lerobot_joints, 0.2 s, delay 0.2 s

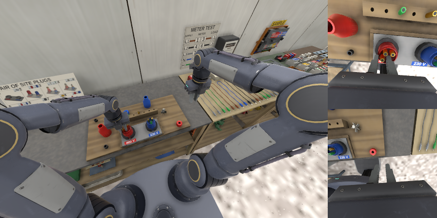R joints 11 1 8 101 -21 78 1, 370 -313 249, 0 0 -100, 0 -100 0, 17. L joints -37 28 -18 110 -14 51 30, 401 93 116, 0 0 -100, 0 -100 0, 21. Torso joints 530. Base. Camera 43 -26 677, 58 -21 -78, -34 -94 0
{"right_j1.pos": 11.2, "right_j2.pos": 0.7, "right_j3.pos": 8.0, "right_j4.pos": 101.0, "right_j5.pos": -20.6, "right_j6.pos": 78.0, "right_j7.pos": 0.9, "right_grip.pos": 15, "left_j1.pos": -36.8, "left_j2.pos": 28.0, "left_j3.pos": -17.7, "left_j4.pos": 109.7, "left_j5.pos": -13.6, "left_j6.pos": 51.2, "left_j7.pos": 30.0, "left_grip.pos": 19, "t1.pos": 530.1, "forward.pos": 0.0, "left.pos": 0.0, "turn_left.pos": 0.0}

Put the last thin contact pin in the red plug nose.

{"right_j1.pos": 11.2, "right_j2.pos": 0.7, "right_j3.pos": 8.0, "right_j4.pos": 101.0, "right_j5.pos": -20.6, "right_j6.pos": 78.0, "right_j7.pos": 0.9, "right_grip.pos": 15, "left_j1.pos": -37.0, "left_j2.pos": 27.6, "left_j3.pos": -17.7, "left_j4.pos": 109.4, "left_j5.pos": -13.6, "left_j6.pos": 52.0, "left_j7.pos": 30.1, "left_grip.pos": 15, "t1.pos": 530.2, "forward.pos": -0.1, "left.pos": -0.1, "turn_left.pos": 0.0}
